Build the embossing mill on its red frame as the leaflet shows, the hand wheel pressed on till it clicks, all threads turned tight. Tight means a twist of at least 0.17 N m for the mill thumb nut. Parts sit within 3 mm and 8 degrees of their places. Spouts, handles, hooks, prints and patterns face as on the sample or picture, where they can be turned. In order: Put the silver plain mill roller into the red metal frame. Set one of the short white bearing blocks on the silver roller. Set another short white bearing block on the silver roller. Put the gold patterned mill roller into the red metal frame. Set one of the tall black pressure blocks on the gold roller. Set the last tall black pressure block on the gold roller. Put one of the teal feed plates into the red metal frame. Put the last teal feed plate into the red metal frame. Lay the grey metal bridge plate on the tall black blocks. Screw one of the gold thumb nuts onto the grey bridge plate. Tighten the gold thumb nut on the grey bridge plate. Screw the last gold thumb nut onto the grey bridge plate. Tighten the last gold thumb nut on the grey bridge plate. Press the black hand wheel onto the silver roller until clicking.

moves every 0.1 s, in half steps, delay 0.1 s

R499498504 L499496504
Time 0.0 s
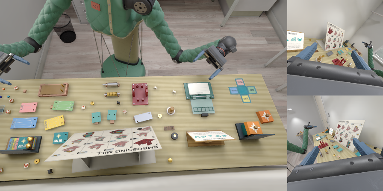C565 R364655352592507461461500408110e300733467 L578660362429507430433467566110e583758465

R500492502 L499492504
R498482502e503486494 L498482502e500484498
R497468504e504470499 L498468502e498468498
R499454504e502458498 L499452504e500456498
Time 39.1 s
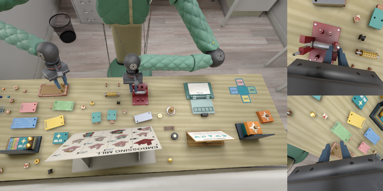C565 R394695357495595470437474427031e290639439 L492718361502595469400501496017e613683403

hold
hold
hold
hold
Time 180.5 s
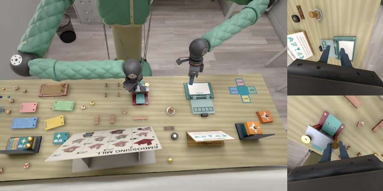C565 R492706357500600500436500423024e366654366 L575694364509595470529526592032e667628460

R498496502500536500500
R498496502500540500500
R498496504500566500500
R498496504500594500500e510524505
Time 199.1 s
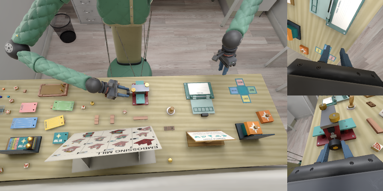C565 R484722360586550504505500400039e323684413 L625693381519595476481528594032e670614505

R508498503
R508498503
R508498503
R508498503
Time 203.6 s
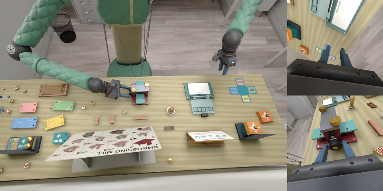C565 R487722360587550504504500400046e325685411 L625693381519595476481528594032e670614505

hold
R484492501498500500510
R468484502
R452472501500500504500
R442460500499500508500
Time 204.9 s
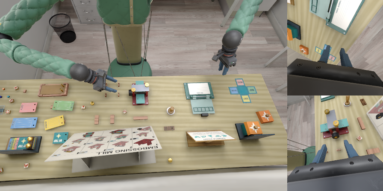C565 R467700360571570502504499400056e312663411 L625693381519595476481528594032e670614505

hold
hold
hold
hold
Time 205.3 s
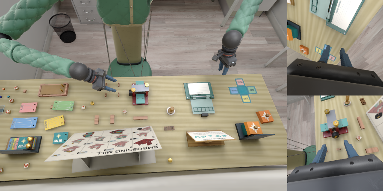C565 R466699360571571502504500400056e312663410 L625693381519595476481528594032e670614505

hold
hold
hold
hold
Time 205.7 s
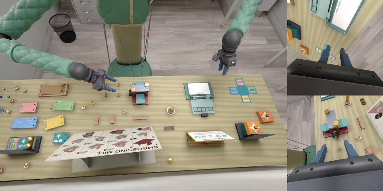C565 R466699360571571502504500400056e312663410 L625693381519595476481528594032e670614505

done
